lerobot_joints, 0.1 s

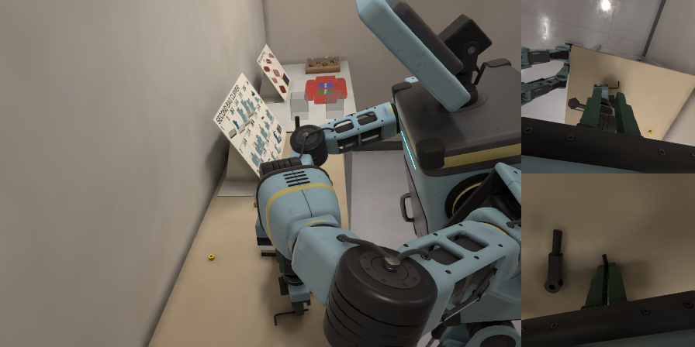R joints 92 -5 -114 81 -97 65 75, 371 85 12, -1 1 -100, -25 97 1, 5. L joints 129 49 -107 123 -73 84 -19, 366 204 291, 0 0 -100, 100 1 0, 21. Torso joints 500. Base. Camera 282 757 851, 18 -84 -52, -98 -15 -11
{"right_j1.pos": 91.7, "right_j2.pos": -5.3, "right_j3.pos": -114.4, "right_j4.pos": 80.7, "right_j5.pos": -96.7, "right_j6.pos": 65.2, "right_j7.pos": 75.1, "right_grip.pos": 4, "left_j1.pos": 128.8, "left_j2.pos": 48.9, "left_j3.pos": -106.7, "left_j4.pos": 123.2, "left_j5.pos": -73.3, "left_j6.pos": 84.0, "left_j7.pos": -18.7, "left_grip.pos": 19, "t1.pos": 499.5, "forward.pos": 0.0, "left.pos": 0.0, "turn_left.pos": 0.0}

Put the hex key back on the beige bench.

{"right_j1.pos": 91.6, "right_j2.pos": -5.3, "right_j3.pos": -114.4, "right_j4.pos": 80.6, "right_j5.pos": -96.6, "right_j6.pos": 65.1, "right_j7.pos": 74.9, "right_grip.pos": 0, "left_j1.pos": 128.8, "left_j2.pos": 48.9, "left_j3.pos": -106.7, "left_j4.pos": 123.2, "left_j5.pos": -73.3, "left_j6.pos": 84.0, "left_j7.pos": -18.7, "left_grip.pos": 19, "t1.pos": 499.5, "forward.pos": 0.0, "left.pos": -0.1, "turn_left.pos": 0.0}
